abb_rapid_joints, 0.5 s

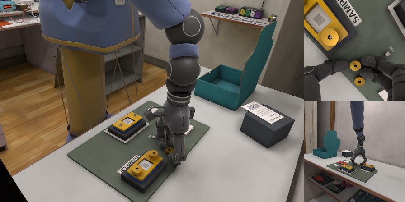R joints -41 130 9 102 -47 20 -1, 689 -610 9, -1 -1 -100, -64 77 0, 27, tips 0 -25 157, 15 24 159, -15 24 159. Torso joints 593. Base. Camera 844 -1120 498, -35 78 -52, 89 44 8
MoveAbsJ [-41.4,130.2,9.3,102.0,-46.6,20.4,-0.9], vmax, fine, tool0;
g_MoveTo 27.2;
Set_thumb [0.0,-25.4,157.4];
Set_index [15.2,24.3,159.2];
Set_middle [-15.2,24.3,158.9];
Set_torso [593.1];
Set_base [0.0,0.0,0.0];

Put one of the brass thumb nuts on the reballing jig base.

MoveAbsJ [-41.5,130.1,9.3,102.0,-46.5,20.3,-0.9], vmax, fine, tool0;
g_MoveTo 27.1;
Set_thumb [0.0,-24.0,158.9];
Set_index [15.2,22.6,160.0];
Set_middle [-15.2,22.6,159.9];
